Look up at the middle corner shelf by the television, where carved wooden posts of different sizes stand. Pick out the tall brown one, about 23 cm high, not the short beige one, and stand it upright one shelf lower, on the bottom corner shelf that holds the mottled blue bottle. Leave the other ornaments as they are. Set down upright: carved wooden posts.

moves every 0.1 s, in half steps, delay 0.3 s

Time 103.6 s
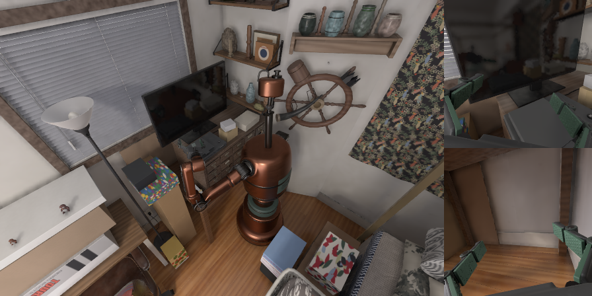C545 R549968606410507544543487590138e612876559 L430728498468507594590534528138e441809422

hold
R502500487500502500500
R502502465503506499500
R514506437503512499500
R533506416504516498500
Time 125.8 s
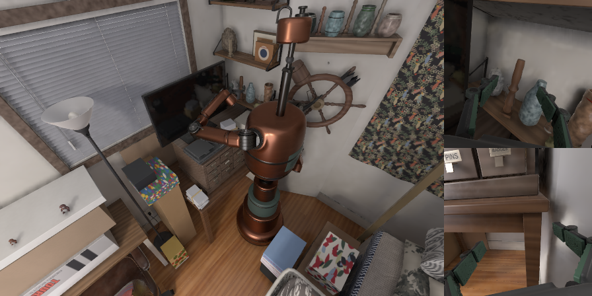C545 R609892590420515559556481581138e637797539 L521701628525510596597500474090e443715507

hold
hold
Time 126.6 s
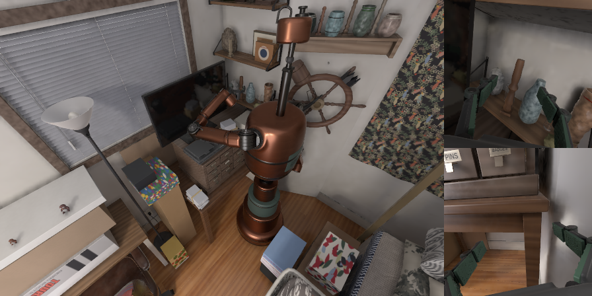C545 R609892590420515559556481581138e637797539 L521700626526510596597500474090e442715505

hold
hold
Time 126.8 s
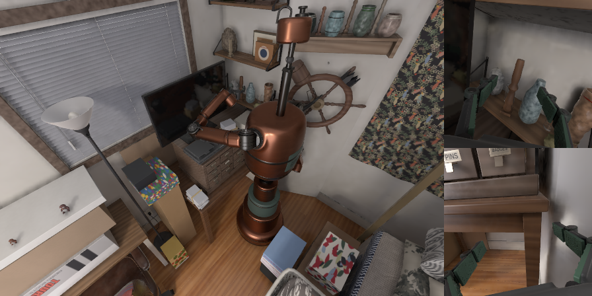C545 R609892590420515559556481581138e637797539 L521700626525510596597500474090e442715505

done
